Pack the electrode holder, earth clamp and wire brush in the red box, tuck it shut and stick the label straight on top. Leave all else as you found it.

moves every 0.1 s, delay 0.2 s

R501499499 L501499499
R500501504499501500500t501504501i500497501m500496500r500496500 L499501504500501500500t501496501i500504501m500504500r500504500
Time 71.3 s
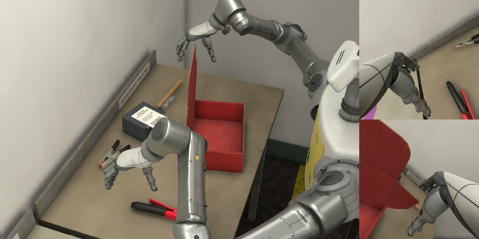C539 R518740631500600500402500518104t509490633i525612635m507613635r489613631e608737663 L469752488500600500598500482103t509510633i525388635m506387635r489387631e516735403

R497504512498502500500t501507501i500493501m500493500r500493500 L496504513501502500500t501493501i500507501m500507500r500507500
R494509523497504500500t502510500i500490500m500490500r500490500 L490510525501505500500t502490500i500510500m500510500r500510500
R491514533496505501500t502510500i500490500m500489500r500489500 L485514537501507500500t502490500i500510500m500511500r500511500
R487521535495506501500t502510500i500491499m500489500r500489500 L482517546502508500500t502490500i500510500m500511500r500511500
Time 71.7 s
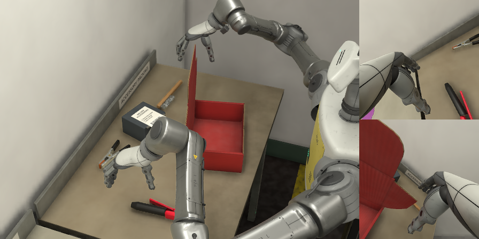C539 R517741634500600498402500520095t510496634i525607636m507607635r489608631e609738663 L468753491500600501598500480095t510505634i525394636m506392635r489392631e515736405

R484527532495506501500t502510500i500491500m500489500r500489500 L482518550502508500500t502490500i500510500m500511500r500511500
R482531525496506500500t502510500i500490500m500489500r500489500 L481519550502509500500t502490500i500510500m500511500r500511500
R481534519496506500500t502510500i500490500m500489500r500489500 L481519550502509501500t502490500i500510500m500511500r500511500
R480535515497505501500t502510500i500489500m500489500r500489500 L481519550503509501500t500499500i500500499m500501500r500505500
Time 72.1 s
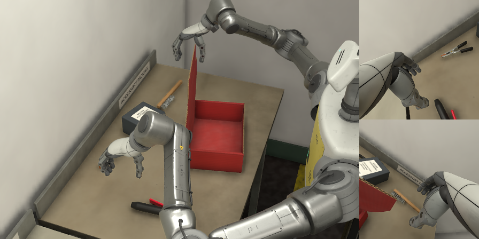C539 R510751648499600490404502527070t512508634i525594636m506594635r489594631e611744662 L460761511502600502595499469069t512492634i525407636m506406635r489406631e509740419

R480537514497505501500t502510500i500489500m500489500r500489500 L482519550503509502500t501487499i500507499m500504499r500505500
R480537513497505501500t501509500i500495500m500495500r500495500 L482519551503508502500t500501500i500502500m500502500r500501500e494507543
R480537512497505501500t500502500i500495500m500495500r500495500 L482519551503508502500t500497500i500505500m500505500r500502500e496505543
R483531510497504501500t500502500i500496500r500498500 L483519549503508502500t500493499i500505500
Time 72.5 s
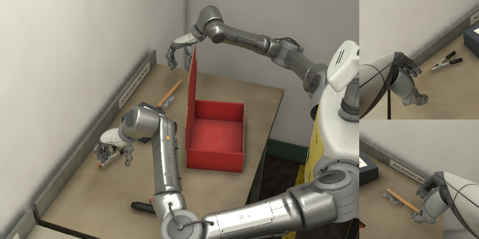C539 R502766655498599485406504534044t514520634i525581636m506580635r489580631e608752660 L452769532502600504590500457052t513482634i525414635m506413635r489414631e505745436

R487524507498503501500t500502500i500497500m500499500 L484518547503508503500t502477496i499512498m500505499
R492513504499502501500t501513498i499492499m500496499 L487515540503506503500t500498500i500502500m500501500
R497505500t500502500i500499500m500499500 L491510529503505502500t499507501i500496500m500499500
L495505516i501493501
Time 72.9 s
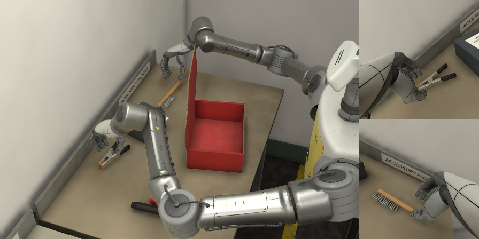C539 R495778660497598481408505539037t514524634i525577636m506577635r489578631e604760658 L445777553501600507585503447033t515470632i524423634m506418635r489415631e504746454

Rm500502500 L498501506
Rm500501500
Ri500501500 Lt500501500
hold
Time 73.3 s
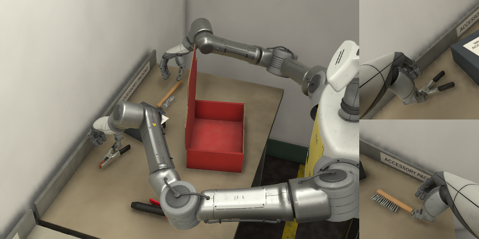C539 R495779660496598480408505539034t514526634i525576636m506576635r489578631e603761657 L443779559500600508583504444048t513481634i525417635m506416635r489415631e504747462

hold
L501499498
R501497498
L501498498
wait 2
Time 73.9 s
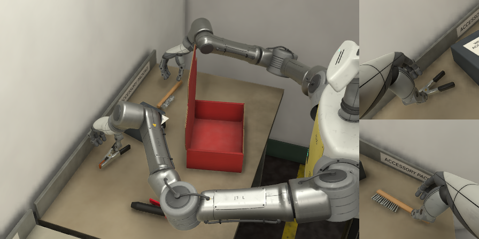C539 R495779659496598481408504539035t514525634i525577636m506577635r489578631e603761657 L443779559500600509583505444049t513482634i525417635m506416635r489415631e504747462

hold
R503505498 L502506499500501500500
R504512497 L502513498
R504520497 L503520498500502500500
R504523497499500501500 L502522499
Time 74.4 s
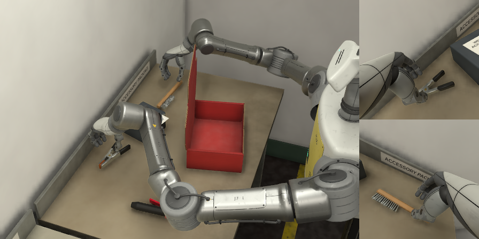C539 R495780659496598481408504539035t514525634i525577636m506577635r489578631e603761657 L443781559500600509583505444049t513482634i525417635m506416635r489415631e505747462

R503522497 L502522499
R502517498 L501517499
R501509499 L501509499
R501502499
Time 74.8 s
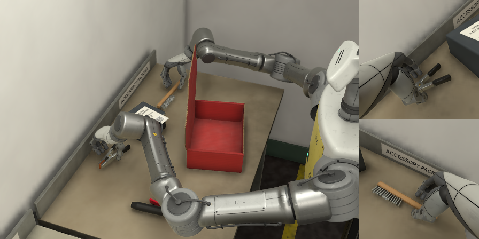C539 R496790658496598480408504539035t514525634i525577636m506577635r489578631e607766656 L444790559500600509582505442049t513482634i525417635m506416635r489415631e506753461

hold
Rt500502500i500498500m500499500r500498500 Lt500498500i500501500m500501500r500502500
Rt501505500i500494500m500495500r500495500 Lt501495500i500505500m500504500r500505500
Rr500495500 Lr500505500
Rt501504500i500494500m500495500r500495500 Lt501496500i500505500m500504500r500505500
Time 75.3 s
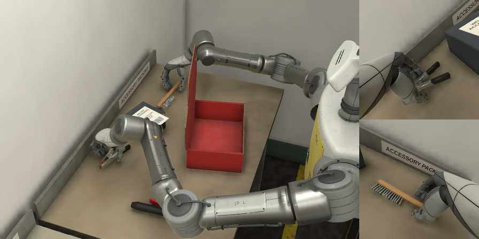C539 R496791658496598480408504539035t514525634i525576636m506576635r489577631e607767655 L444792559500600509582505443048t513481634i525417635m506416635r489416631e506754461

Rt501503500i500494500m500495500r500495500 Lt501496500i500505500m500504500r500505500
Rt501503500i500494500m500495500r500495500 Li500499500m500504500r500505500
Rt501503500i500494500m500495500r500495500 Lt501497500i500499500m500504500r500505500
Rt501503500i500494499m500495500r500495500 Lt501497500m500504500r500505500
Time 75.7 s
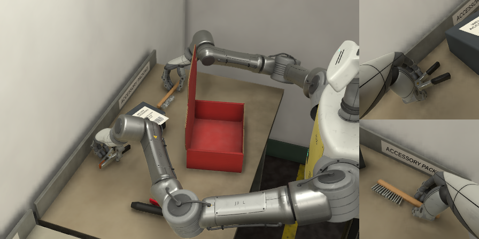C539 R496791658496598480408504539023t515531634i525569636m506570635r489571631e607767655 L444792559500600509582505443038t514476634i525422635m506421635r489422631e506754461

Rt501504500i500500499m500495500r500495500 Lt501497500m500504500r500505500
Rt500499500i500501500m500495500r500495500 Lt501497500m500504500r500505500
Rm500495500r500495500 Lt501497500m500504500r500505500
Rt501508498i499495499m500498499r500496500 Lt500497500m500499500r500505500
